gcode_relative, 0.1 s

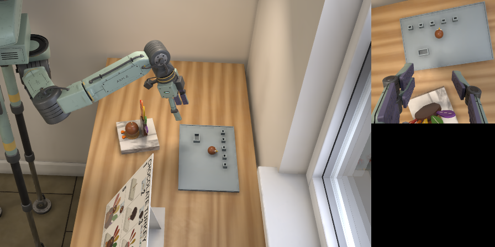R 723 -291 198, 33 -2 -94, -32 -94 -10, 63. Base. Camera 467 -1567 1377, 16 70 -69, 98 -17 5

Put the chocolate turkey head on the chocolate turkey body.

G91 G1 X18.0 Y-5.2 Z-11.9 A-0.4 B0.7 C-4.1 S63.2
